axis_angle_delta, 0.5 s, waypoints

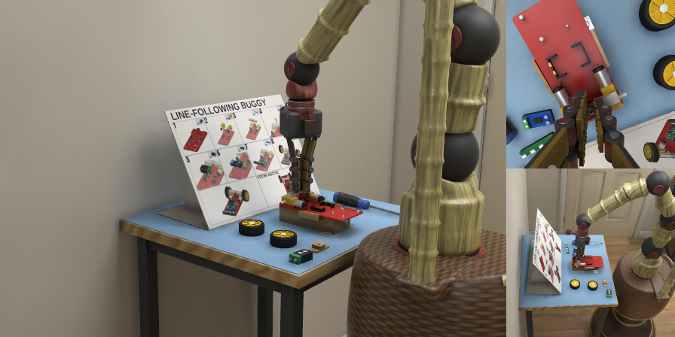R 427 -71 94, -1 0 -100, 40 92 0, 8. Camera -536 1262 534, 62 -75 -24, -77 -64 1

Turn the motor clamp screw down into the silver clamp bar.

position: 0.2 0.2 0.1; rotation: 0.00 0.00 -1.00 34.1; gripper: 0.6
